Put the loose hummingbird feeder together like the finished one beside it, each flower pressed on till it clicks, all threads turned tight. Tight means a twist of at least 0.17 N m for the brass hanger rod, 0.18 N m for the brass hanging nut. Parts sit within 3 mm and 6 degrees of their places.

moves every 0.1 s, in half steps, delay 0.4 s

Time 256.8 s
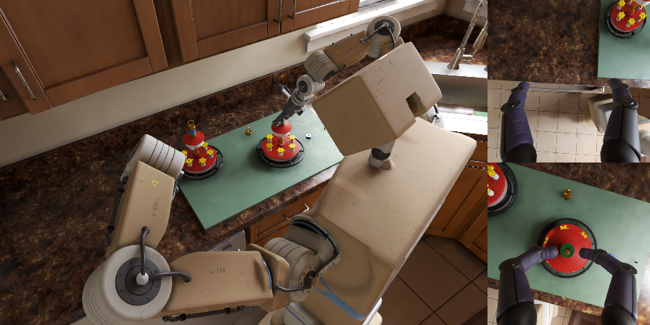C545 R524683494467588534572500569030t500476630i500523630e594603485 L430654376472588538581500559126t500575646i500426647e456597296

R576568528500490500500
R558580543498492499500e570588520
R540584558498492499500
R527584564500492500500
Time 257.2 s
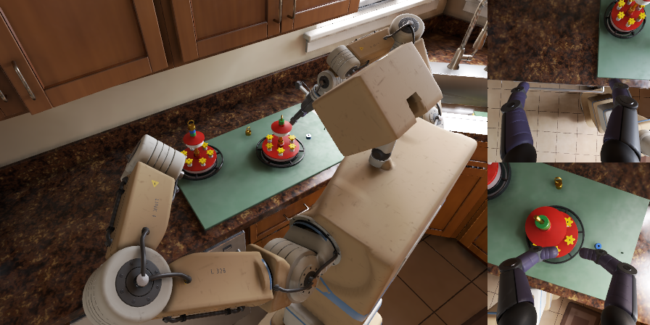C545 R541684494465588532568500574030t500476630i500523630e611603487 L430654375472588538581500559126t500575646i500426647e456597296

R522582566502490501500e528566504
R519580562502492501500e519560504
R515568546502494501500
R508550523
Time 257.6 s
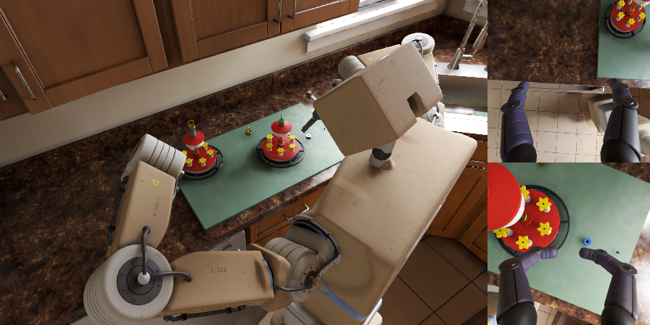C545 R552701504464589528563501578030t500476630i500523630e627620491 L430654376472588538581500559126t500575646i500426647e456598296

R503526506502498501500
R500506500
hold
hold
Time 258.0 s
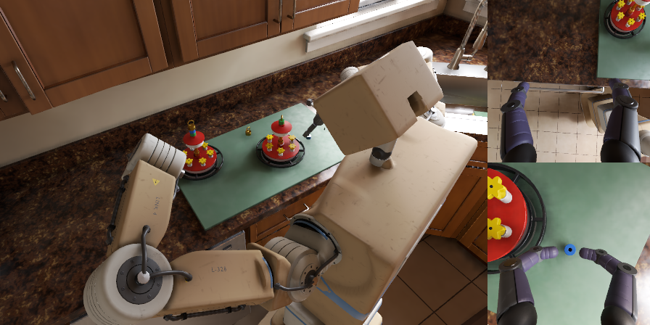C545 R555717515463589527559500581030t500476630i500523631e631631491 L430654376472588538581500559126t500575646i500426647e456597296

hold
hold
R498496496
R496496495
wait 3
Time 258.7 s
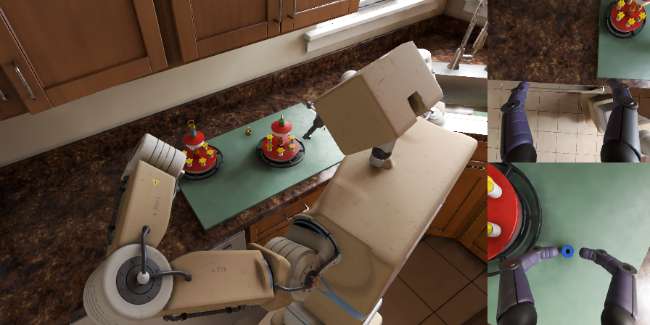C545 R555719516462588527559500581030t500476630i500523631e631633492 L430654376472588538581500559126t500575646i500426647e456597296

R504508498
R505520499
R505526499
R503522499
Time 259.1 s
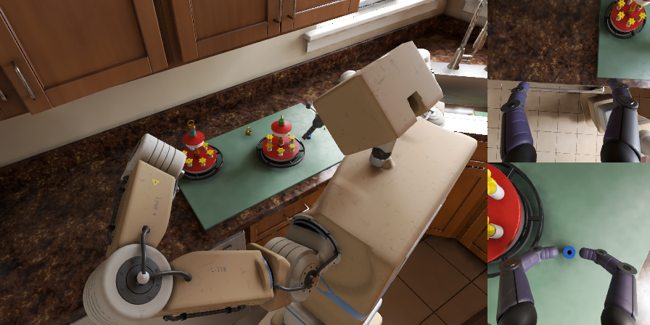C545 R555719516462588527559500581030t500476630i500523631e631633492 L430654376472588538581500559126t500575646i500426647e456597296

R501510498
hold
hold
hold
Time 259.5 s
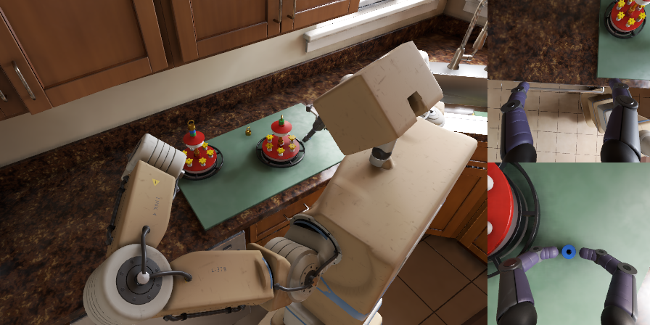C545 R555723516462588527559500581030t500476630i500523631e630634492 L430654376472588538581500559126t500575646i500426647e456597296

hold
hold
R500498500
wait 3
Rt500505500i500495500
